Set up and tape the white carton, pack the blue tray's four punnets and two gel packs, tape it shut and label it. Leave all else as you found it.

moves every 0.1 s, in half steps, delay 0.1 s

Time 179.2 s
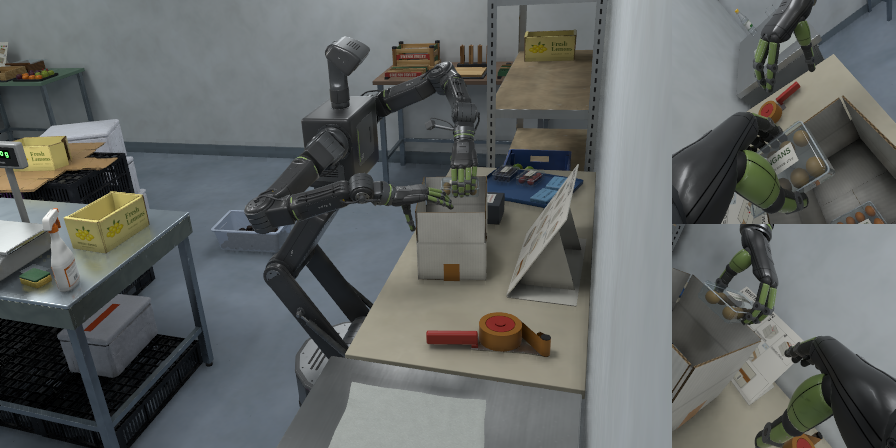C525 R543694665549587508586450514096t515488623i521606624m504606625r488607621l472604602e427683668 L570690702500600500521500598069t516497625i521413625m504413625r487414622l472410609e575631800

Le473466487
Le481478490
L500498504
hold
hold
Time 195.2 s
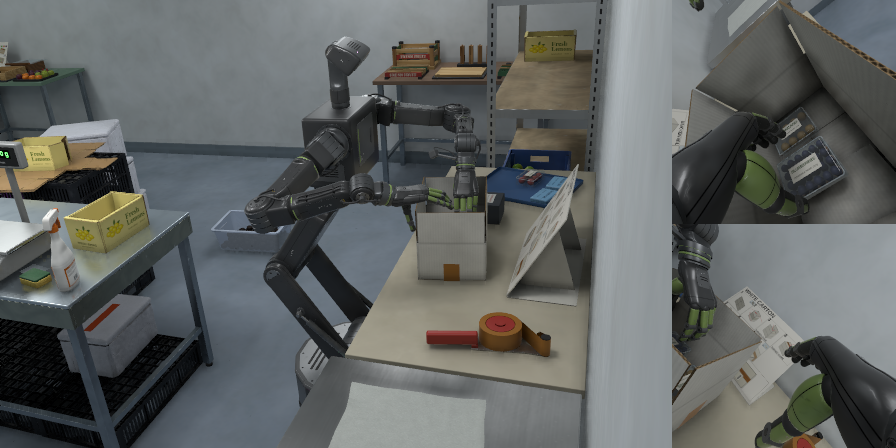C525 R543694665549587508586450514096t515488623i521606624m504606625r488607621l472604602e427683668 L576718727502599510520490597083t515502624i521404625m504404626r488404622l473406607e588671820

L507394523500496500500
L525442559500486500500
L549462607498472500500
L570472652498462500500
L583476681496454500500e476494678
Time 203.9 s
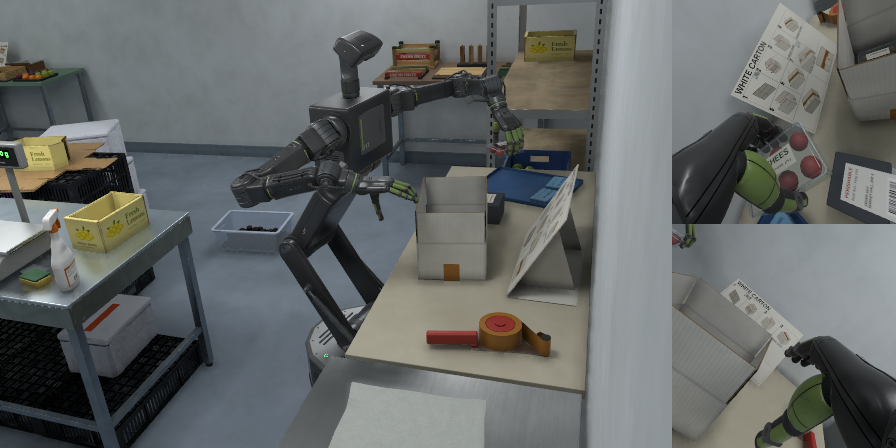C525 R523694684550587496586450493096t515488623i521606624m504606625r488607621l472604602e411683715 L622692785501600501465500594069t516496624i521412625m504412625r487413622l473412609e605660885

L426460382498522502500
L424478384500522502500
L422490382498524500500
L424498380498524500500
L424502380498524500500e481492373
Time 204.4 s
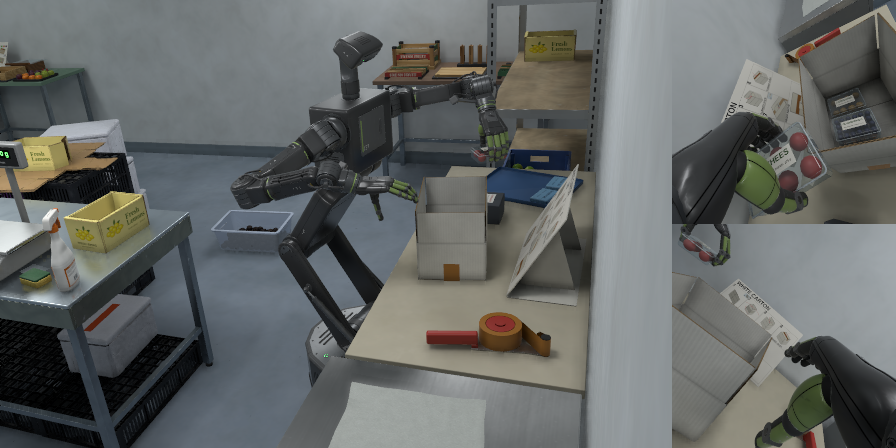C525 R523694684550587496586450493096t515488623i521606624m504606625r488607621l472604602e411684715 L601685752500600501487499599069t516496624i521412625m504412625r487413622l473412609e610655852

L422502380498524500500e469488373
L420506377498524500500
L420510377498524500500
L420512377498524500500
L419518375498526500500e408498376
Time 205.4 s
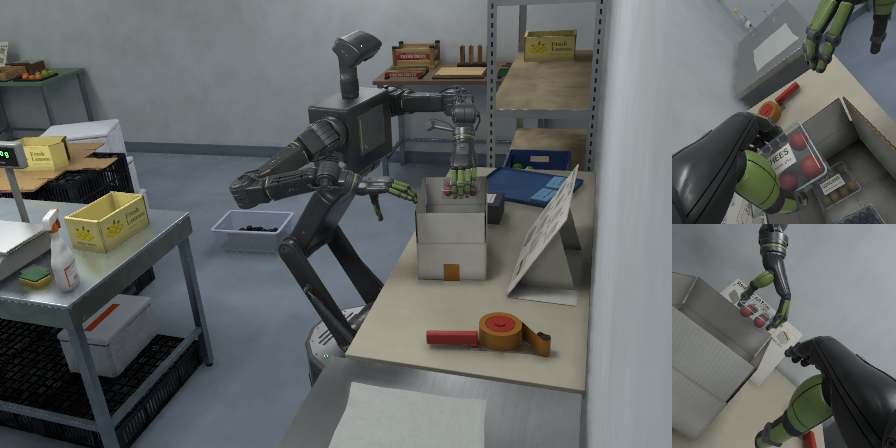C525 R522694684550587496586450493096t515488623i521606624m504606625r488607621l472604602e411683715 L570690701500600501521500598069t516496624i521412625m504412625r487413622l473412609e586652799

L500510502
L498530500
L498566500
L502606502
L501640504e502570502
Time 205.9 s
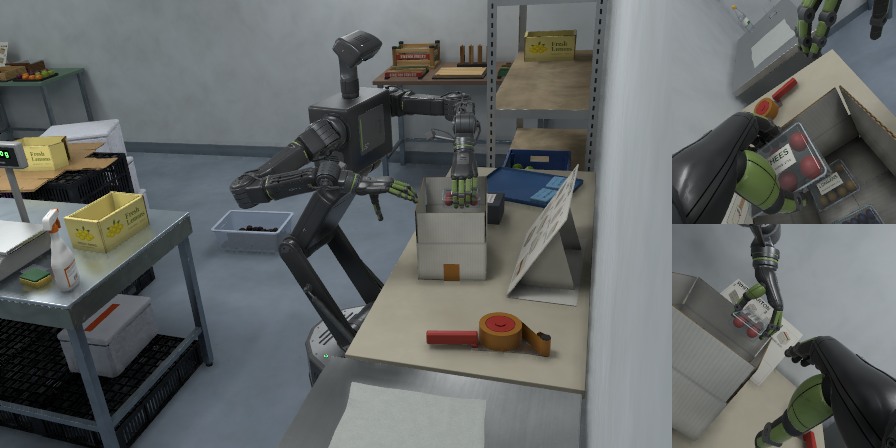C525 R522695684550587496586450493096t515488623i521606624m504606625r488607621l472604602e411683715 L570701700500600500521500598069t515496624i520412625m504412625r488413622l473412609e586657799

L500656504e492576497
L498642504
L498606504
L500568504
L500548504
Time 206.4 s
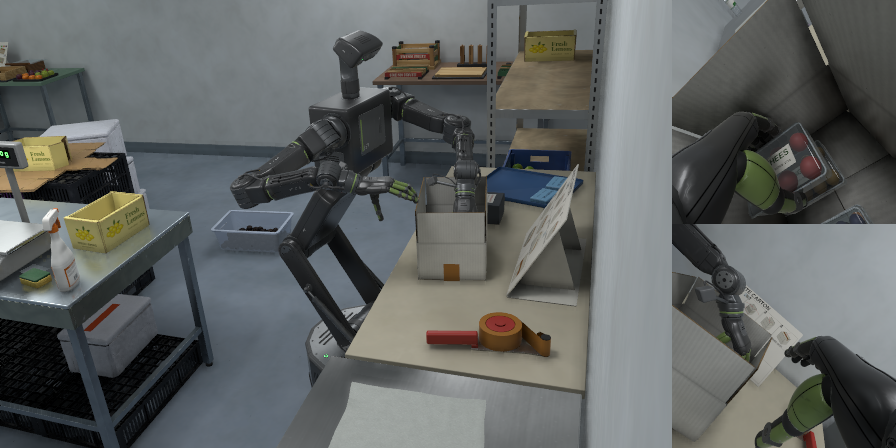C525 R522695684550587496586450493096t515488623i521606624m504606625r488607621l472604602e411683715 L570737700500600500521500598069t515496624i520412625m504413625r488413622l473412609e585676798

L500534504
L500522504
L500510502t500481499i500510500r500503500l499502500
L498502502
hold
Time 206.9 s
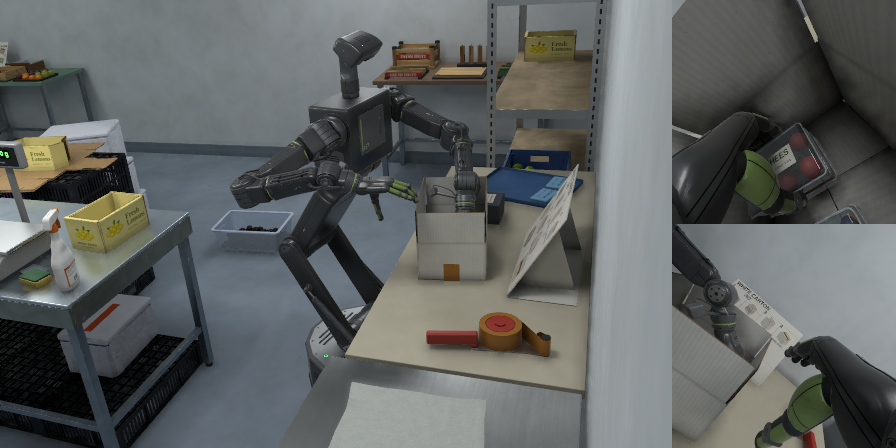C525 R523694684550587496586450493096t515488623i521606624m504606625r488607621l472604602e411683715 L570744700500600500521500598069t515497624i520413625m504413625r488413622l472413609e582682798

hold
L500500504t500490500i500505500m500503500r500501500l500501500
Lt500500501i500501500m500500501r501500500l501500500
Lt500502500i500498500m500498500r500498500l500498500
Lt500504500i500496500m500496500r500495500l500496500
Lt500506500i500492500m500492499r500491500l500492498
Lt500504500r500493500
Lt500501500m500494500l500495498
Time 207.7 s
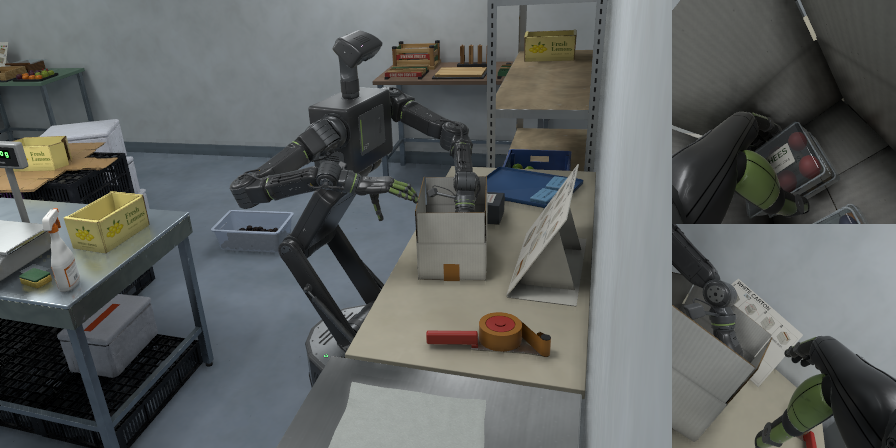C525 R523694684550587496586450493096t515488623i521606624m504606625r488607621l472604602e411683715 L570745701500600500521500598081t515503624i520406625m504408626r488406622l472407608e582682798

Lm500495500
L498494500t500499500
L498492500
L500480502m501497499
L500458502
L500424502e514452502
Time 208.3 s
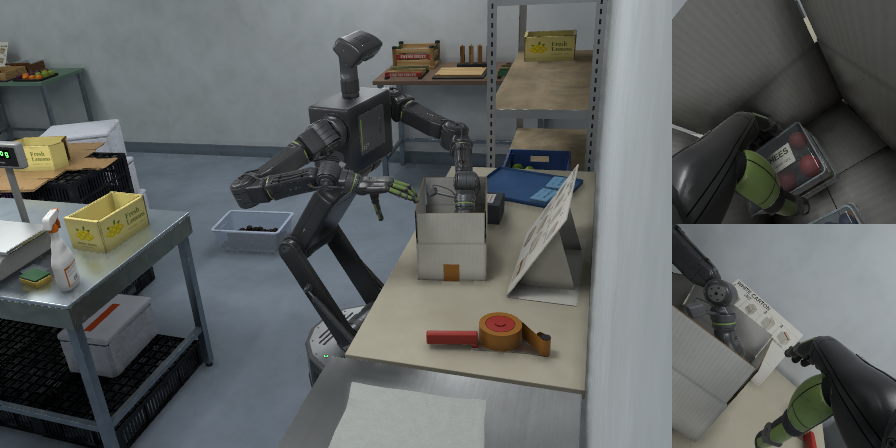C525 R523694684550587496586450493096t515488623i521606624m504606625r488607621l472604602e411683715 L570743700500600500521500598084t515503624i520404625m504404626r488404622l472404606e583681798

L500384502m500498499
L500346502
L500322502m499499499
L503338508e500412498
L508386517502496500500m500501500
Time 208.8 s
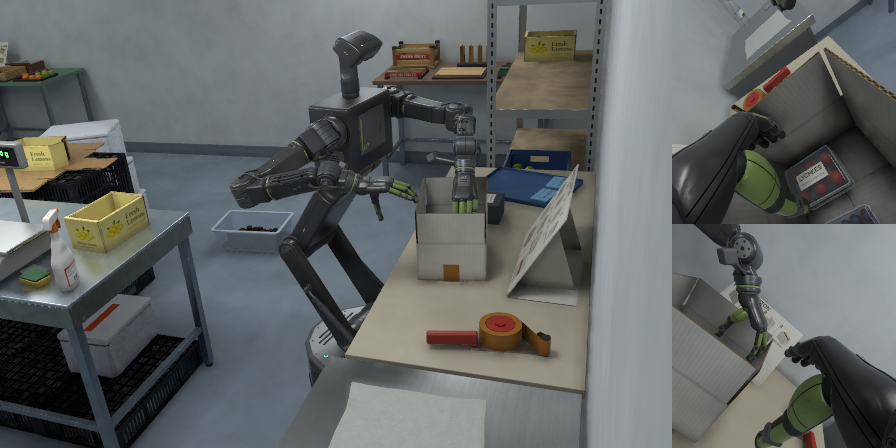C525 R523694684550587496586450493096t515488623i521606624m504606625r488607621l472604602e411683715 L570710700500600499521501598085t515503624i520404625m504402625r488404622l472404606e587664799

L533430542502488500500m500502501
L569454581500480500500
L603466617500470500500e579472614
L623474646500464500500e578472640
L628480655500462500500e564484651
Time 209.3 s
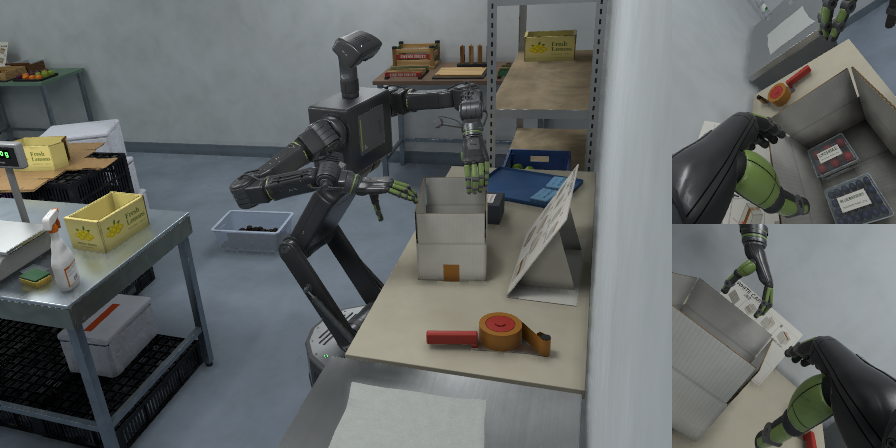C525 R523695684550587496586450493096t515488623i521606624m504606625r488607621l472604602e411683715 L583691716500600500506500600084t515503624i520404625m504404625r488404622l472404606e599651815

L623486650502462500500e545496645
L612506637502464500500e526504630
L606530626502468500500
L598550619502470500500
L597562615502470500500
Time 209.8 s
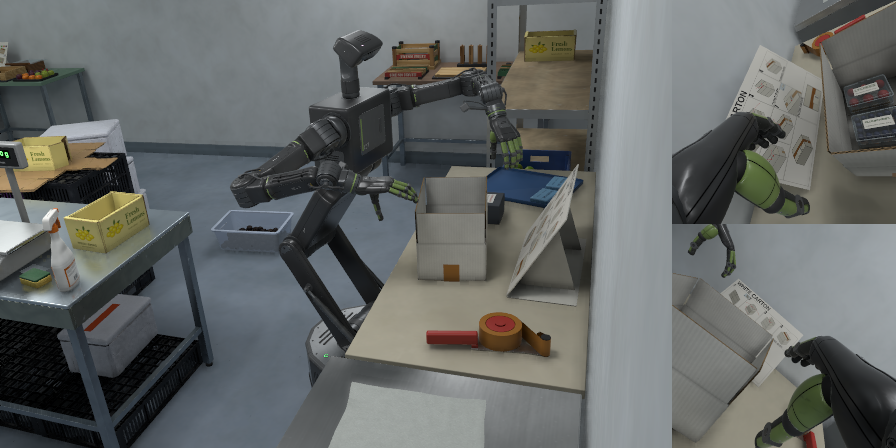C525 R522695684550587496586450493096t515488623i521606624m504606625r488607621l472604602e411683715 L615691754500600499473501596084t515503624i520404625m504404625r488404622l472404606e610651854

L595568614502472500500e490528596
L593568612500472500500
L591568610500472500500
L589572610500472500500
R500498502 L590578608502472500500
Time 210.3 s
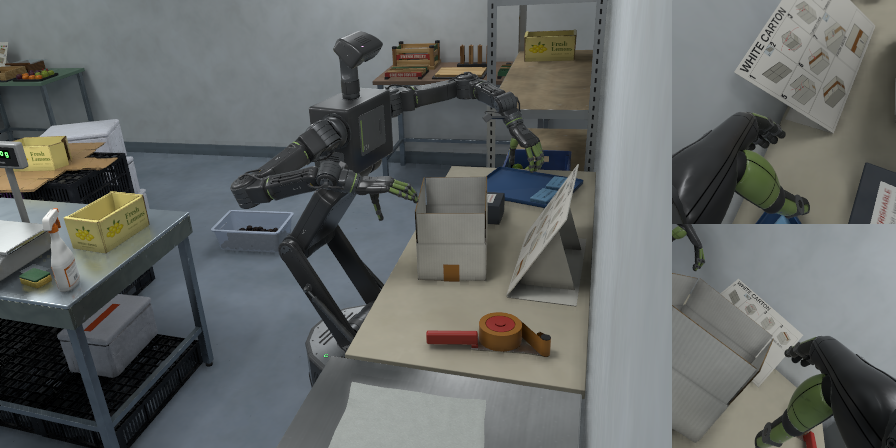C525 R523694684550587496586450493096t515488623i521606624m504606625r488607621l472604602e411684715 L641709784500600500448500585084t515503624i520404625m504404625r488404622l472404606e607660879

L588580603500472500500e483522542
L586586603500472498500e486520531
L586590603500474498500
L565570580500480498500
L531532540500490498500
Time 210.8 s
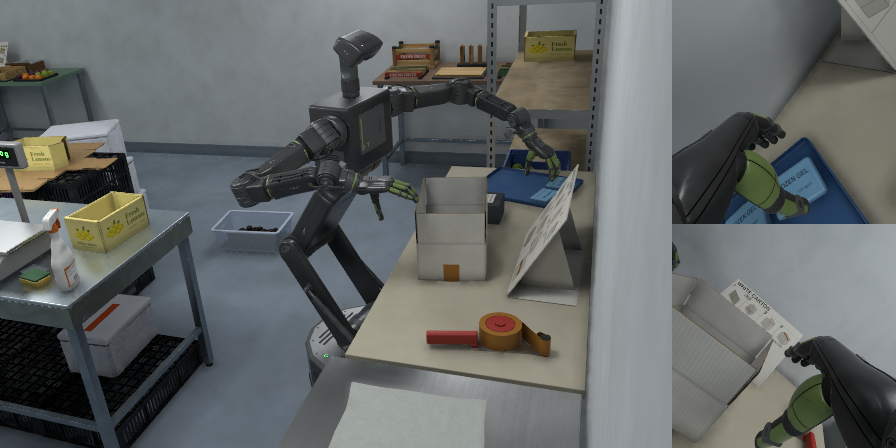C525 R523694685550587496586450493096t515488623i521606624m504606625r488607621l472604602e411683715 L665733813500600500428500569084t515503624i520404625m504404625r488404622l472404606e603668889

hold
hold
hold
hold
hold
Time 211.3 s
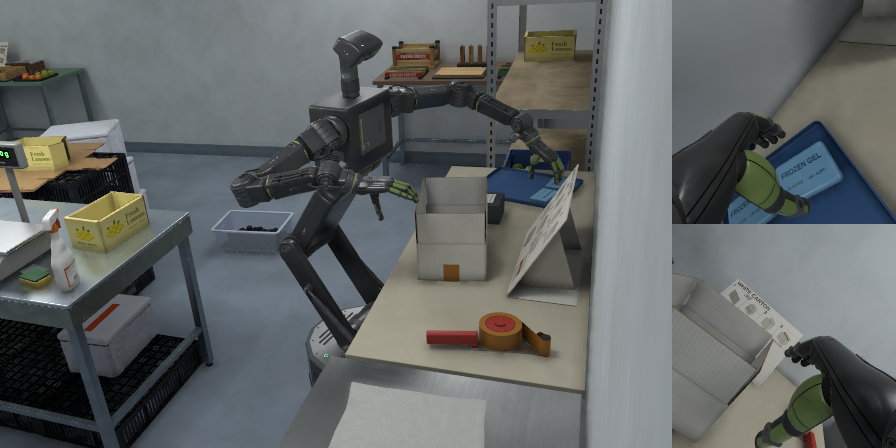C525 R523694684550587496586450493096t515488623i521606624m504606625r488607621l472604602e411683715 L669737818500600500425500566084t515503624i520404625m504404625r488404622l472404606e603669889

L498496502
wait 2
L498498502
hold
L500504502t500502500i501498500m500498500r500497500l500498499
L502538498
L505570495m500498500
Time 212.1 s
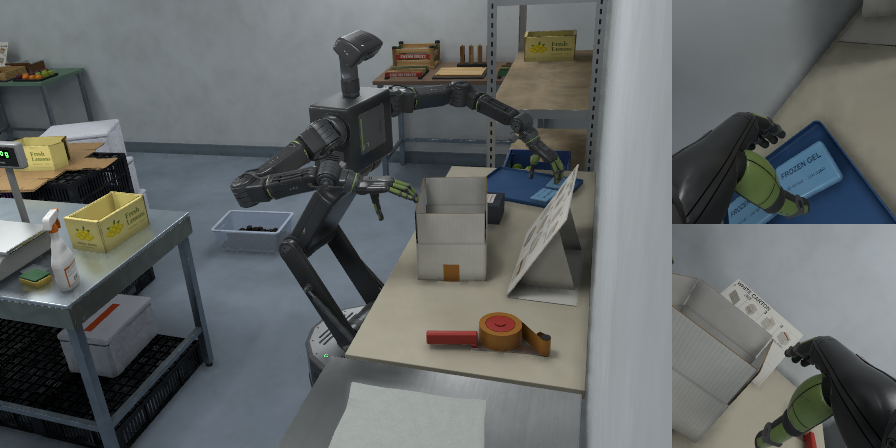C525 R523694685550587496586450493096t515488623i521606624m504606625r488607621l472604602e411683715 L669737818500600500425500566085t515503624i521403625m504404625r488403622l472403606e602670889

L505574495l500499500
L502560498l500499500
L500540502
L498524502
L498510502e503500494
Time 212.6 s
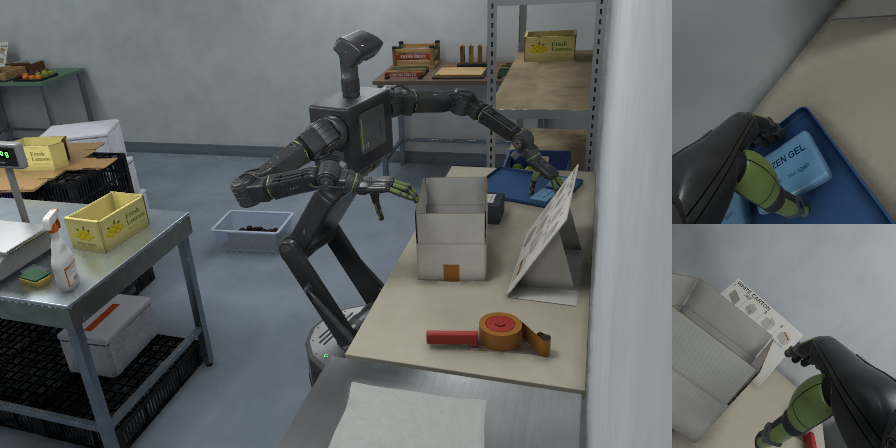C525 R523694684550587496586450493096t515488623i521606624m504606625r488607621l472604602e411683715 L670754817500600500425500566088t515505624i521402625m504402625r488401622l472401605e604677884

hold
hold
hold
Lt500495500i500505500m500505500r500504500l500504502
Lm500506500
Lt500495500i500505500r500504500l500504502
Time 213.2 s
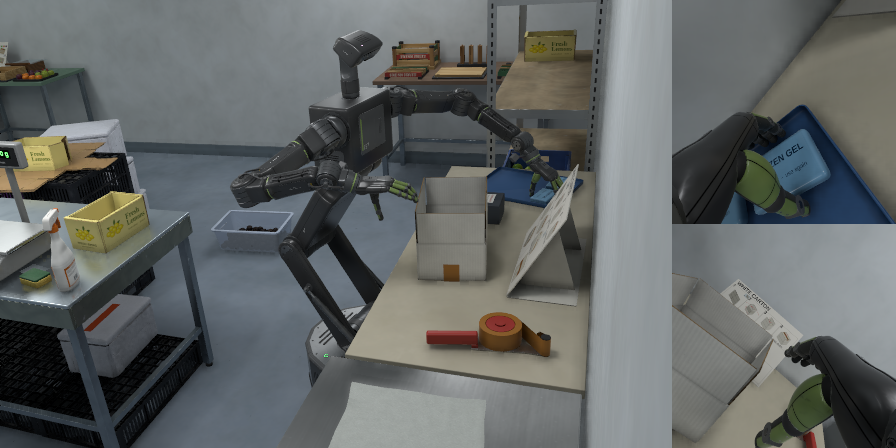C525 R523694685550587496586450493096t515488623i521606624m504606625r488607621l472604602e411683715 L670755817501600500425501566086t515504624i521403625m504402625r488402622l472402606e604677883

Lt500495500i500505500m500506501r500504500l500504502
Lt500498500i500505500m500506501r500504500l500504502
Lt500501500i500505500r500504500l500504501
Lt500502500i500505500m500505500r500504500l500504501
Li500505500m500505500r500504500l500504500
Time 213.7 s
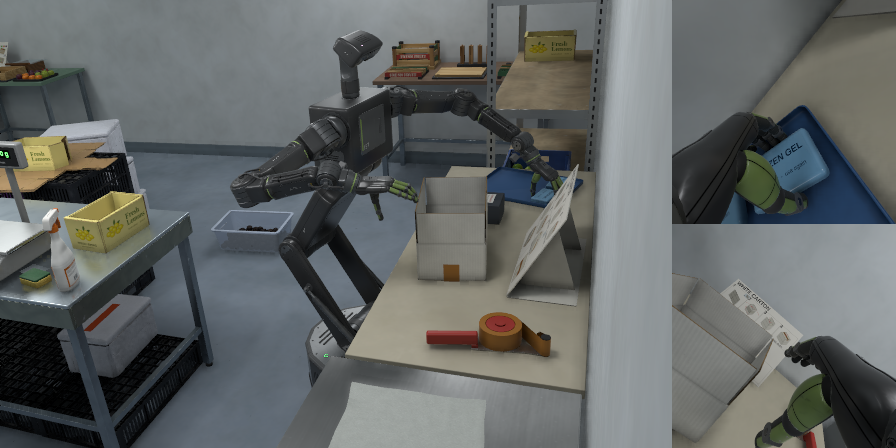C525 R523694684550587496586450493096t515488623i521606624m504606625r488607621l472604602e411683715 L670755817501600499425501566073t515498624i521412625m504408625r488409622l473410609e604677883

Li500505500m500505500r500504500
Li499500500m500505500r500504500l499499499
Li500499500m500505500r500505500
Lm500505500r500505500l499497498
Lm500505500r500505500l499497498
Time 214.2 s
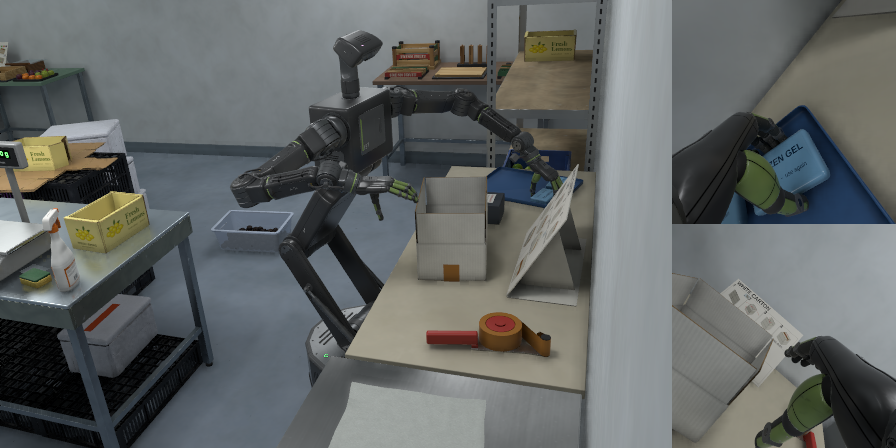C525 R523694684550587496586450493096t515488623i521606624m504606625r488607621l472604602e411683715 L670755817501600500425501566071t515500624i521415625m504413625r488415622l473417611e604677883

Lm500505500r499500500l499492498
Lm500505500
Lm500505500r500499500
Lt500493501i500503500m500501500r500501500
Lt500485501i500507500m500502500
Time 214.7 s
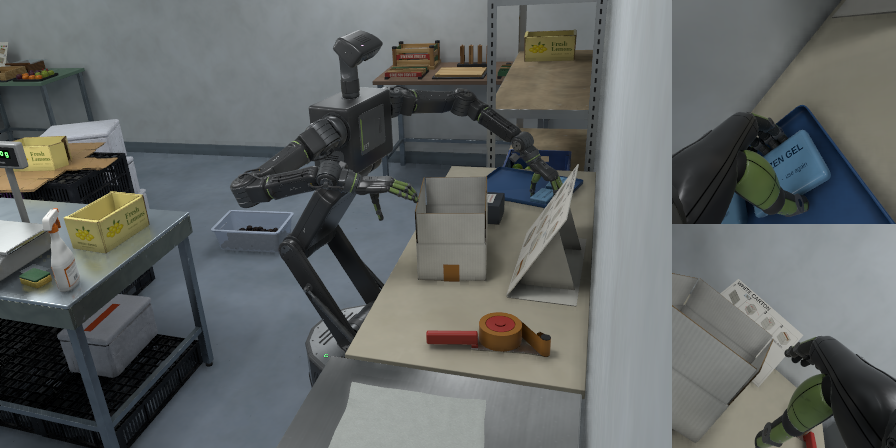C525 R523694684550587496586450493096t515488623i521606624m504606625r488607621l472604602e411683715 L670755817501600500425501566069t515501624i521415625m504418625r487417622l473410609e604677883

Lt500480501i500510500m500503500r500502500l500501500
Lt500482500m500505500r500503500
L498486502m500506499
L498458502l500502501
L498428500
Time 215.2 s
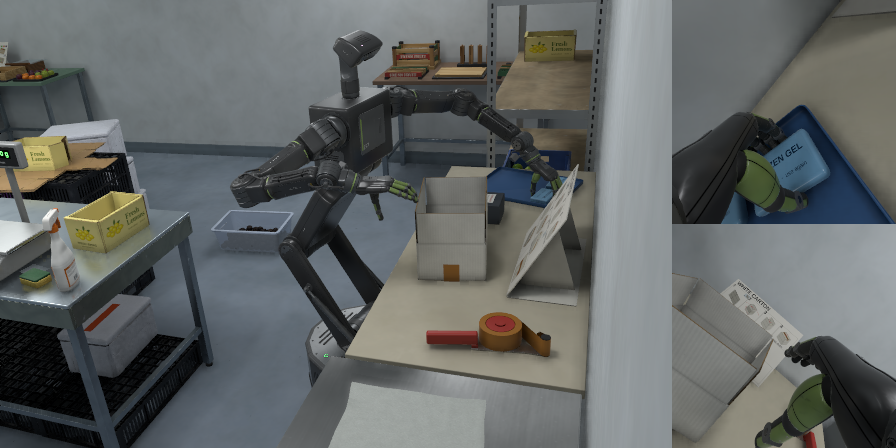C525 R523694685550587496586450493096t515488623i521606624m504606625r488607621l472604602e411683715 L670754817500600500425500566065t516497625i521417626m504417625r487417622l473411609e604676884

L494414497500502500500
L482408486500506500500l500499500
L462404465500512500500e499464512
L440400444500518502500e501460504
L422398428500524502500
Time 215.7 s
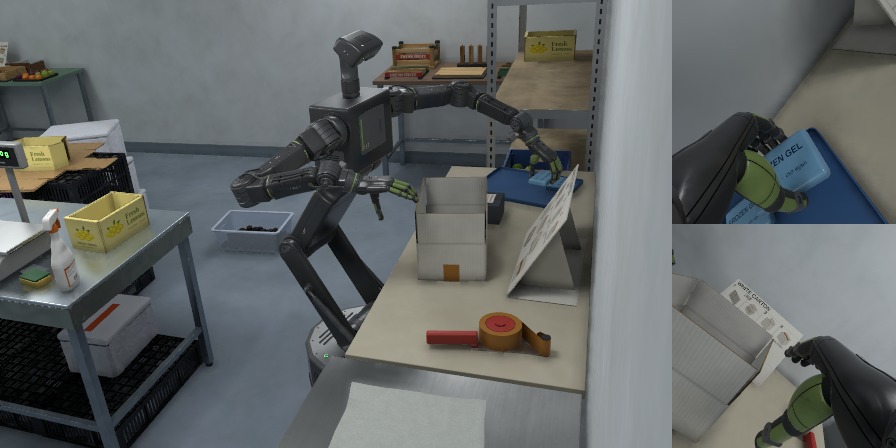C525 R523694685550587496586450493096t515488623i521606624m504606625r488607621l472604602e411683715 L666733813501600500428501569065t516497625i521417626m503417625r487417622l473412610e603668889

L406394412500530500500
L395394403500534500500
L393400400500534502500
L395410403500534502500e519464440
L397416407500532500500t498483499m501506499e516458435
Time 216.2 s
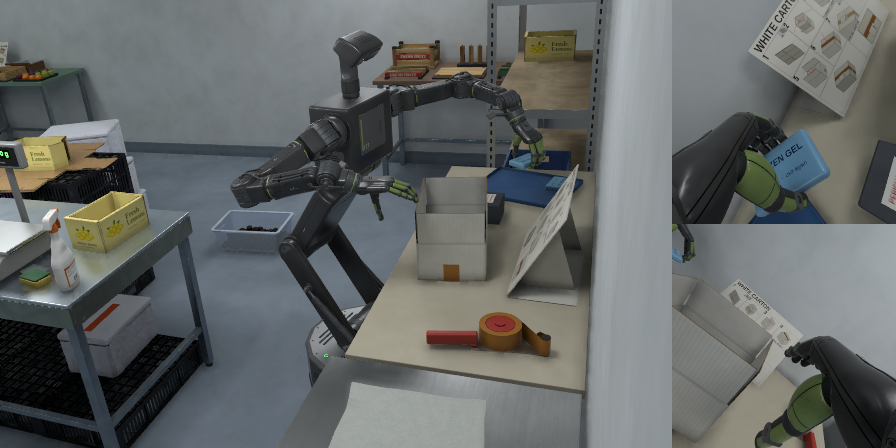C525 R523694684550587496586450493096t515488623i521606624m504606625r488607621l472604602e411683715 L641706789500600500449500586065t516497625i521417626m503417625r487417622l473412610e605660883

L400420409500532500500e515462427
L402434411500532502500e512470421
L402444409500532502500e507466412
L398468409500532500500
L397484407498532500500
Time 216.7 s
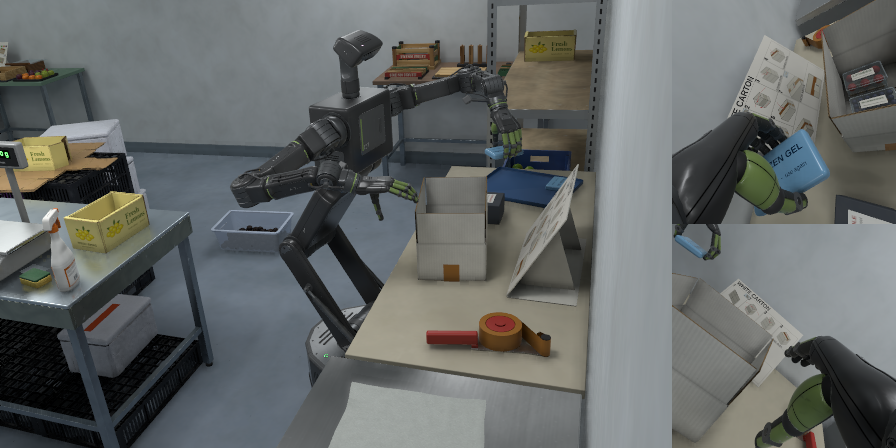C525 R523695684550587496586450493096t515488623i521606624m504606625r488607621l472604602e411683715 L614687764500600501478499597065t515497624i521417626m504417625r487417622l473412610e609650862

L397498405500532500500
L395506405500532500500e485498393
L395514405498532502500e477504392
L393522402498534502500e467512389
L416522425498528500500t500483500i499508499r501503499e469514412
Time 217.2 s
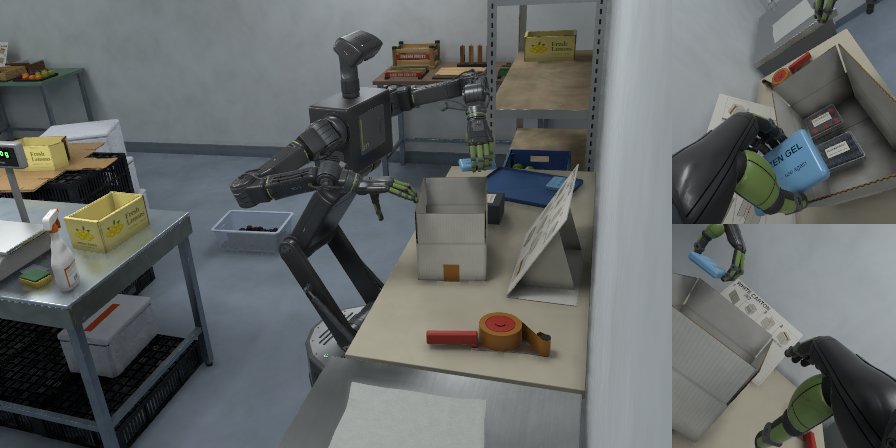C525 R523694684550587496586450493096t515488623i521606624m504606625r488607621l472604602e411683715 L586687736500600501508499600065t515497624i521417626m504417625r487417622l473412610e606648834

L458510467
hold
hold
hold
hold
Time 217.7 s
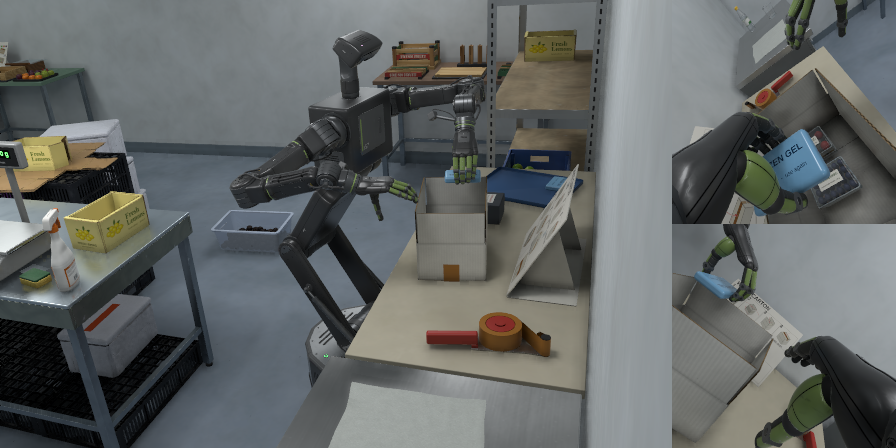C525 R523694684550587496586450493096t515488623i521606624m504606625r488607621l472604602e411683715 L575690726500600500520500598065t515497624i521417625m504417625r488417621l473412609e602650822

hold
L500498502
hold
hold
hold
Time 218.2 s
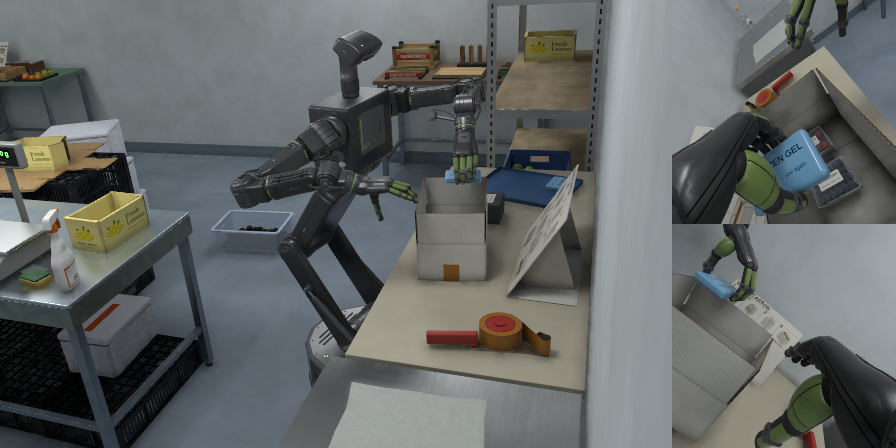C525 R522694684550587496586450493096t515488623i521606624m504606625r488607621l472604602e411683715 L575690726500600500520500598065t515497624i521417625m504417625r488417621l473412609e602650822

hold
L498524498t501483500m500506499r500503500
L499558494
L499610496
L500648500e503574494
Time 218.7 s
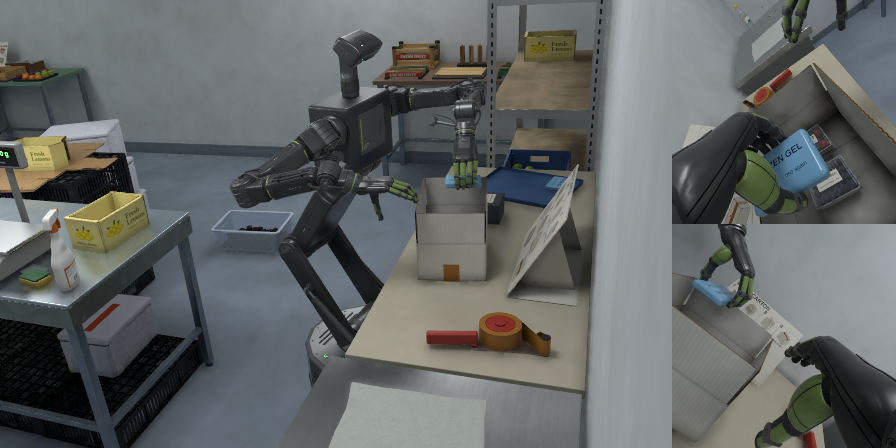C525 R522694684550587496586450493096t515488623i521606624m504606625r488607621l472604602e411683715 L575697725500600500520500598065t516497624i521417625m504417625r488418622l473412609e602654821

L498648504e498574498
L497618506e495564495
L498584504e493544493
L500558504
L500534504
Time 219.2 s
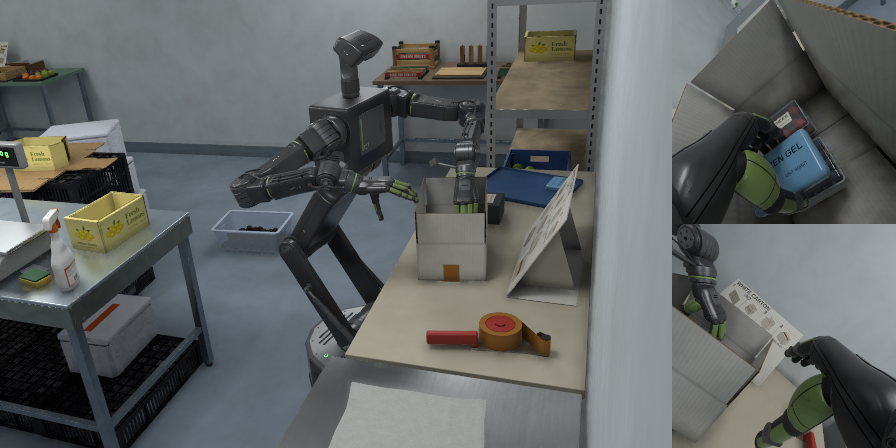C525 R523695684550587496586450493096t515488623i521606624m504606625r488607621l472604602e411683715 L575731725500600500520500598065t516497624i521417625m504417625r488418622l473412609e602671821

L500522504
L500508502
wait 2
L500504504t499487501i500506500m500504500r500502500
Lt500496500i500502500m500501500r500501500
L500502504t500501500i500499500m500499500r500499500
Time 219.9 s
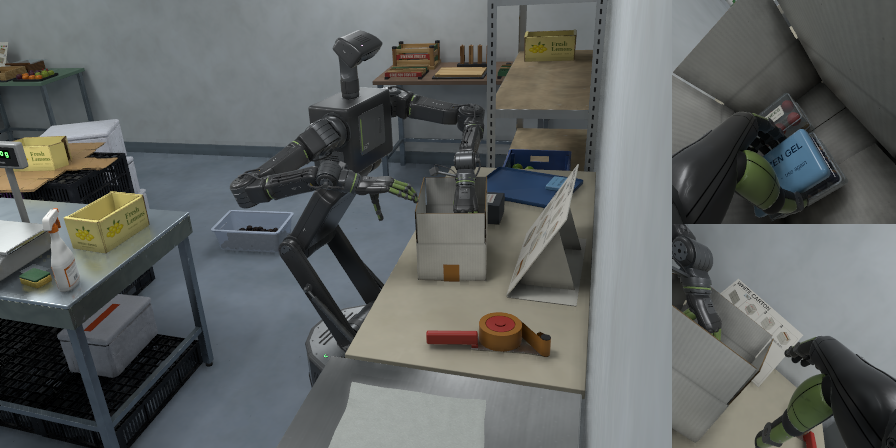C525 R522694684550587496586450493096t515488623i521606624m504606625r488607621l472604602e411683715 L575737725500600500520500598066t516498624i521417625m504417625r487418622l473412609e601674820

Lt500503500i500497500m500497500r500496500l500497499
Lt500504500i500495500m500495500r500494500l500495498
Lt500506500i500489500m500490500r500489500l500495498
Lt499505500i500492500l499496498
Ll499496498
Lt499496500
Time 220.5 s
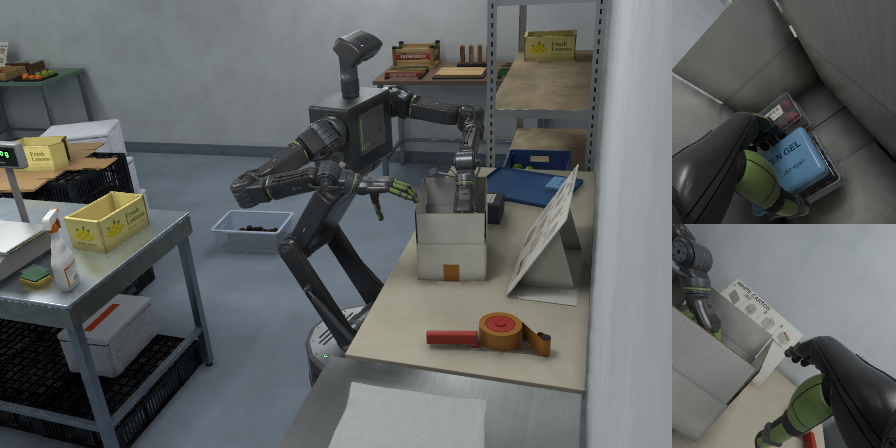C525 R523694684550587496586450493096t515488623i521606624m504606625r488607621l472604602e411683715 L575737725500600500520500598083t516505624i521407625m504408625r487407622l473409609e601675820

L500496502t500494500
L500490502
L500468502
L500440504
L502394502e506442499
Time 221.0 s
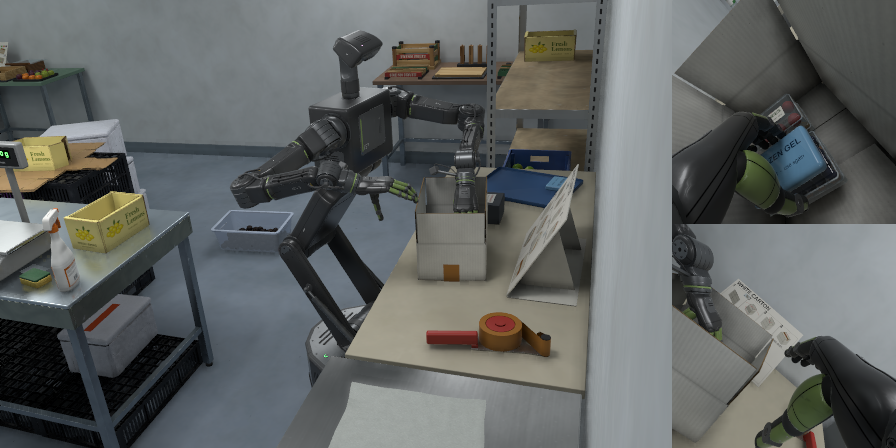C525 R523694684550587496586450493096t515488623i521606624m504606625r488607621l472604602e411683715 L575734725500600500520500598079t515500624i521406625m504406625r487406622l473409608e602673820

L500356502e506422499
L500346502e500420500
L503356506e498426504
L521400527502494500500
L548442552500486500500
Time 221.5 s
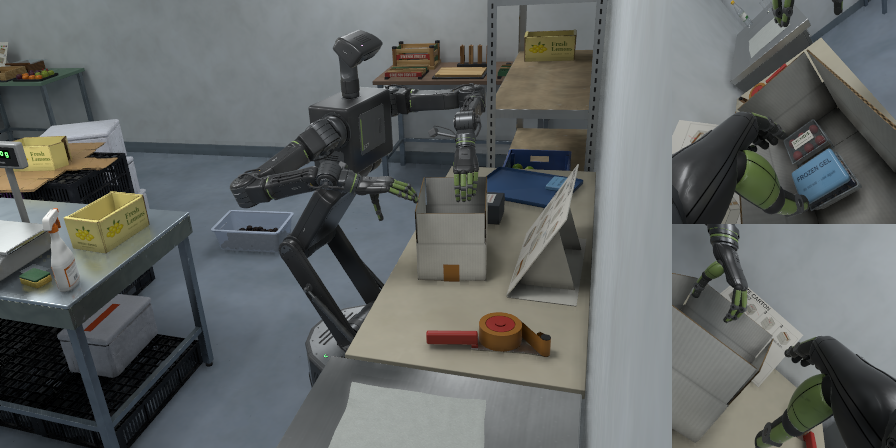C525 R522695684550587496586450493096t515488623i521606624m504606625r488607621l472604602e411683715 L575700725500600500520500598079t515500624i521406625m504406625r487406622l473409608e603655822

L586468589500476500500
L616474621500466500500e533488627
L636476642500460502500e524490650
L643482650500458502500e510502650
L636492644502460500500e498512635
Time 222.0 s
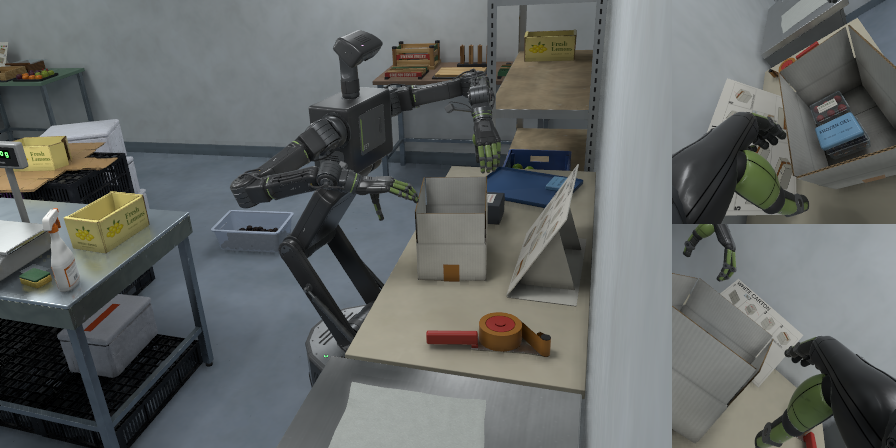C525 R523694684550587496586450493096t515488623i521606624m504606625r488607621l472604602e411683715 L600689751500600499495501600079t515500624i521406625m504406625r487406622l473409608e609650850

L625502630502462498500e488514611
L616526619502466500500e482518597
L611550614502468500500e480528584
L605560610502470500500e479530570
L603564609500470498500e479528560
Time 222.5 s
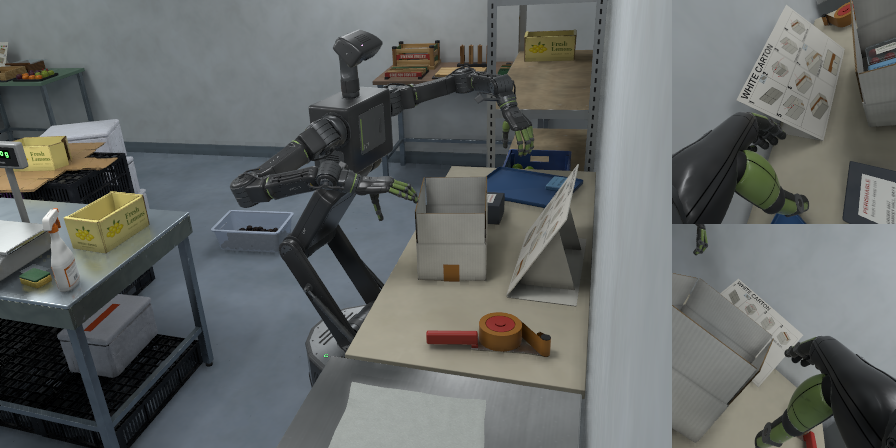C525 R523694684550587496586450493096t515488623i521606624m504606625r488607621l472604602e411683715 L634694786500600500461500592079t515500624i521406625m504406625r487406622l473409608e606655881

L603566609500470498500e477526554
L600568607500470500500e481522540
L600570607500470500500
L600572605500470498500
L600576603500470498500
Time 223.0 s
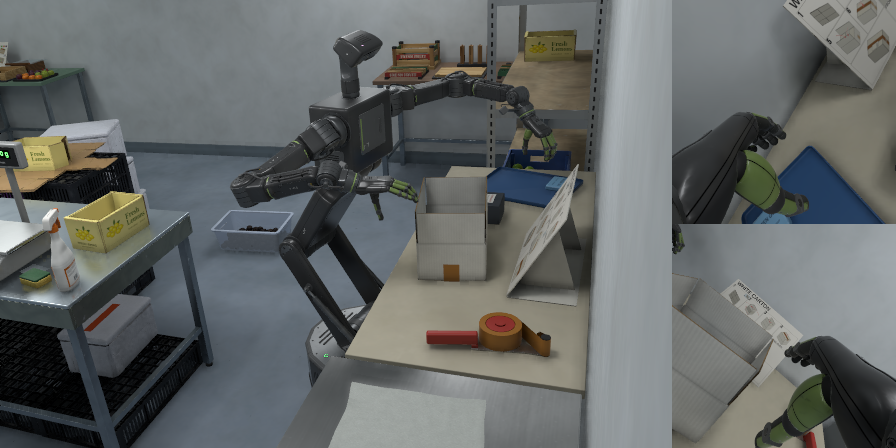C525 R523694685550587496586450493096t515488623i521606624m504606625r488607621l472604602e411683715 L662713815499600500437500578079t515500624i521406625m504406625r487406622l473409608e601662894

L598578601500470498500
L597584598500470498500
L588580589500474498500e519534456
L554550555500484498500
L518514518
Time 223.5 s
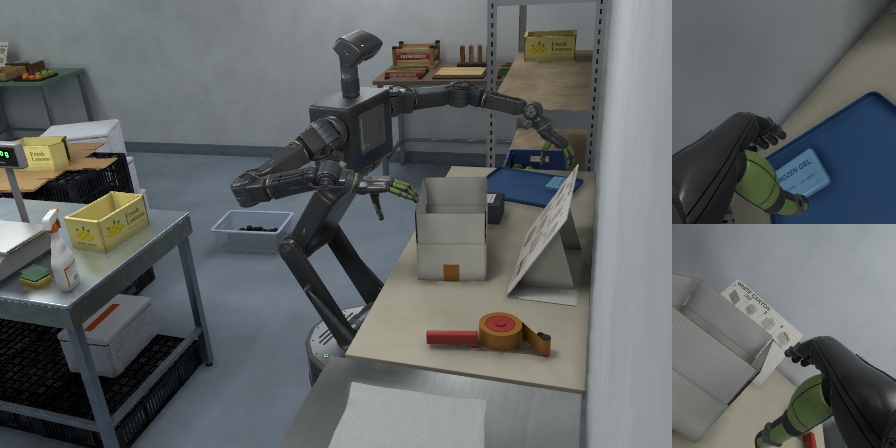C525 R523694685550587496586450493096t515488623i521606624m504606625r488607621l472604602e411683715 L688735843499600500419500558079t515500624i521406625m504406625r487406622l473409608e603671889

hold
hold
hold
hold
L499498496
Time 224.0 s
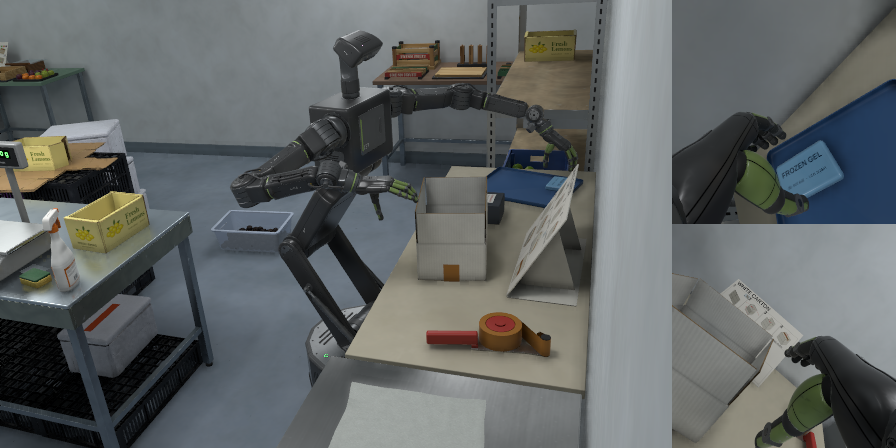C525 R523694685550587496586450493096t515488623i521606624m504606625r488607621l472604602e411683715 L690737845500600500417500556079t515500624i521406625m504406625r487406622l473409608e603672887

L499496496
L498496498
hold
hold
L496538498t500505500i500496500m500495500r500495500l499493497
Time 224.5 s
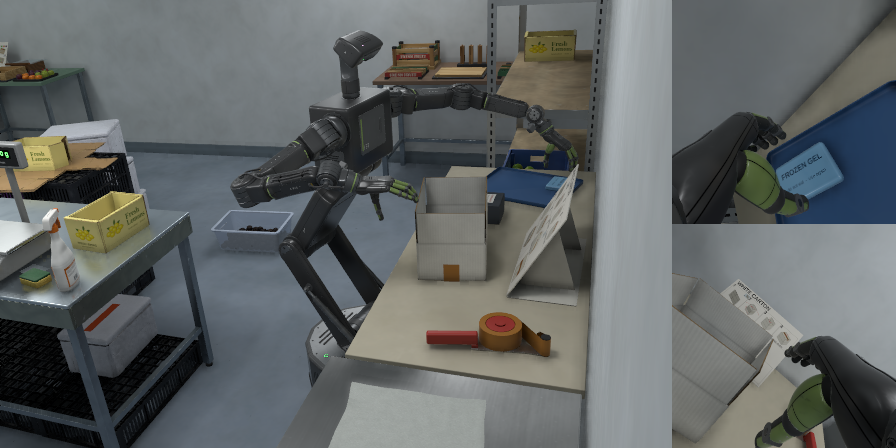C525 R523694685550587496586450493096t515488623i521606624m504606625r488607621l472604602e411683715 L691737845500600500417500556079t515500624i521406625m504406625r487406622l473409608e603672887

L497574496500502500500
L498576498l499493497
L498558500i500499500r500499500
L498540502
L498524502
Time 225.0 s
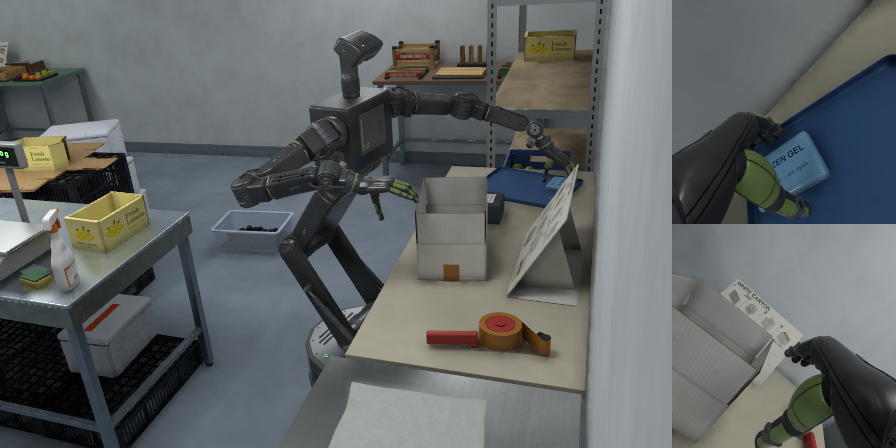C525 R523694685550587496586450493096t515488623i521606624m504606625r488607621l472604602e411683715 L690753844500600500418500557088t515505624i521402625m504402625r487401622l473403606e604680882

L498510500
hold
L498502502
Lm501500501
Lt500495500i500505500m501506501r500505500l500505502
hold
Lt500495500i500505500m500505500r500505500l500505502
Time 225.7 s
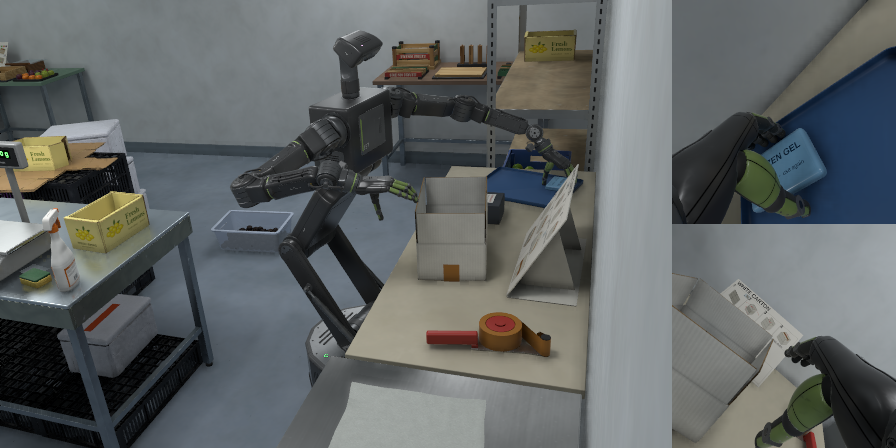C525 R523694685550587496586450493096t515488623i521606624m504606625r488607621l472604602e411683715 L690755844501600499418501557086t515504624i521403625m504402625r487402622l473404607e604682880

Lt500495500i500505500m500505500r500505500l499506501
Lt500495500i500505500m500505500r500505500l499504500
Lt500495500i500505500m500506500r500505500l499503500
Lt500495500i500505500r500505500l500495499
Lt499500500i500505500m500506500r500505500l500494498
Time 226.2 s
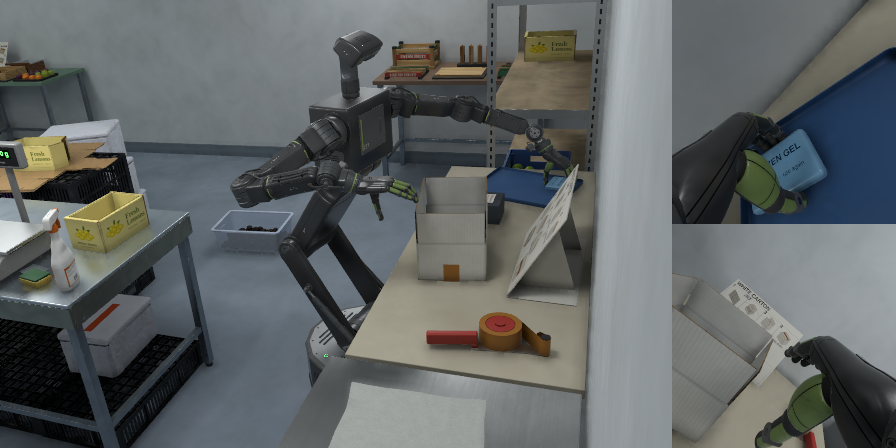C525 R523694685550587496586450493096t515488623i521606624m504606625r488607621l472604602e411683715 L691755844501600499418501557072t516497624i521412625m504407625r487410622l473416611e604682880

Li500505500m500505501r500505500
Li500501500m500505501r500501500l499496499
Li500499500m500505500r500499500
Lt500499500m500505500
Lm500505500
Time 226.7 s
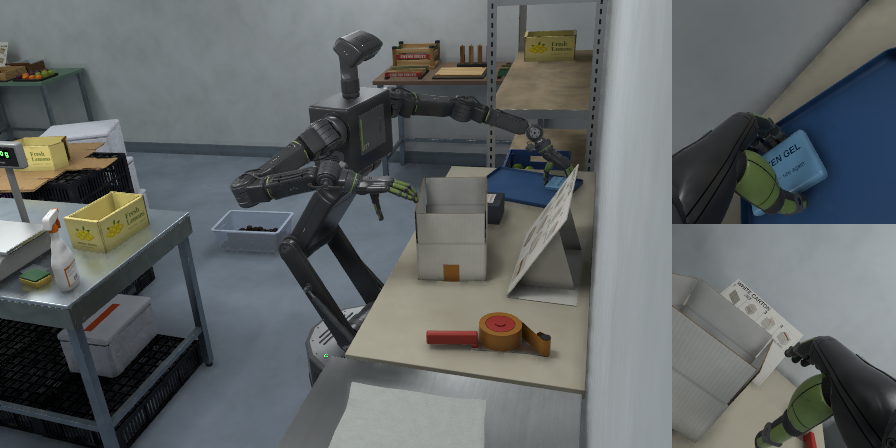C525 R523694684550587496586450493096t515488623i521606624m504606625r488607621l472604602e411683715 L691755843501600499418501557070t515498624i521414625m504412625r487414622l473411609e604682880

Lm500505500
Lm500501500
Lt500492500i500504500m500501500r500501500
Lt501485500i500507500m500503500
Lt501480500i500510500m500505500r500502500
L498496504t500482500
L498470504t500482499i500511499m500507499r500503500
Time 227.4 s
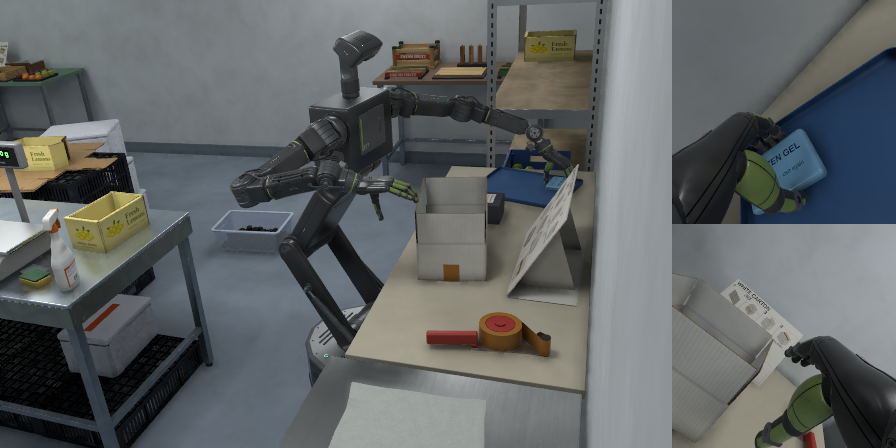C525 R523694685550587496586450493096t515488623i521606624m504606625r488607621l472604602e411683715 L690755844501600499418501557066t515495624i521414625m504414625r487414622l472410609e604682880

L498440502m500508499
L496422498e499454526
L489416493500502500500e497452528
L473416473500508500500
L456418450500512500500
